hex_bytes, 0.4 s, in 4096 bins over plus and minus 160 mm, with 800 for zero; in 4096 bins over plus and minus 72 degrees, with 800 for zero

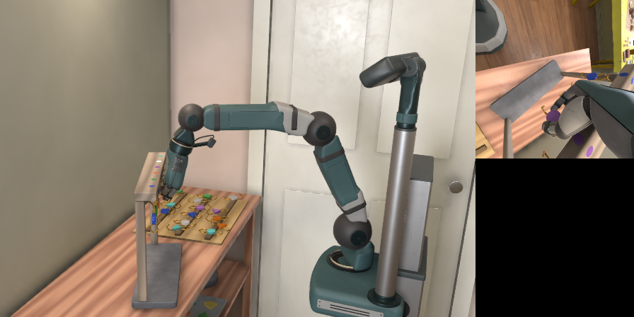R -189 542 1416, -40 73 55, -6 58 -81, 13, tips 16 27 124, 15 66 125, 7 44 69. Base. Camera 798, 1 30 96, 100 -3 0

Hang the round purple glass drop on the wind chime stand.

7C582F8A18236DA803FFF800800800800800800800800800800800800
